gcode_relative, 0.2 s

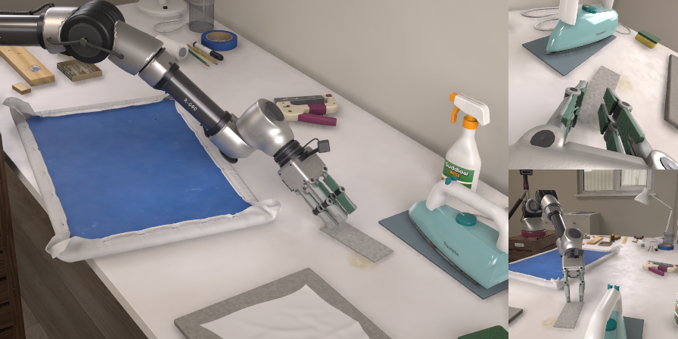R 890 -812 41, 32 -72 -61, -91 -41 -1, 31. Camera -109 -1913 998, 50 70 -51, 83 -56 4

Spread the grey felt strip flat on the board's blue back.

G91 G1 X-0.2 Y0.0 Z-4.2
